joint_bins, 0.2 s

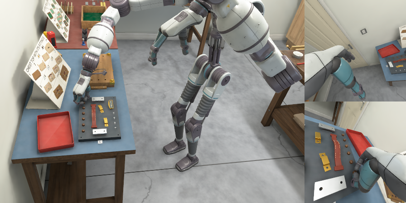R joints 85 32 -106 74 65 -28 28, 813 -110 824, 0 0 -100, 86 51 0, 1, tips 24 41 133, 27 70 135, 9 54 90. L joints 90 65 -42 103 73 -98 29, 646 427 1415, 0 0 -100, -100 0 0, 119, tips 21 14 152, 30 -130 154, 6 -130 154. Torso joints 555. Base. Camera 1181 1109 1906, -45 -63 -64, -86 51 10

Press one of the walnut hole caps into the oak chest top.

131 131 130 133 129 124 128 0 128 128 128 128 127 128 128 128 126 128 128 128 128 128 128 128 255 128 128 128 128 128 128 128 128 128 128 128 128 128
